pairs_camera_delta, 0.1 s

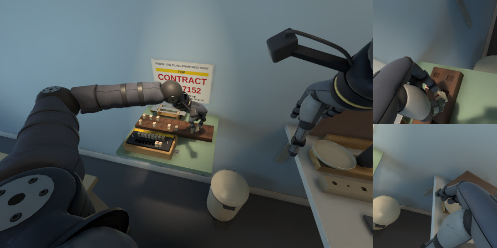R 227 13 310, 0 73 69, 52 -59 62, 96, tips 15 -12 123, 21 106 124, 4 106 125, -13 107 122, -28 104 102. L 46 9 647, -1 73 69, -84 37 -40, 3, tips 15 -33 124, 16 -58 125, 6 -44 68, -10 -41 60, -21 -40 55. Camera 1350, 0 -73 -69

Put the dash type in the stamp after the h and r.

R: position x=+1 y=+0 z=+0 | L: position x=-23 y=+5 z=-5 rotation rx=-0.5 ry=+13.5 rz=+12.7 grip=-3 thumb thumb_x=+1 thumb_y=-6 thumb_z=-2 index index_x=+1 index_y=+6 index_z=-2 middle middle_x=+0 middle_y=+0 middle_z=+0 ring ring_x=+0 ring_y=+0 ring_z=+0 little little_x=+1 little_y=+0 little_z=+0
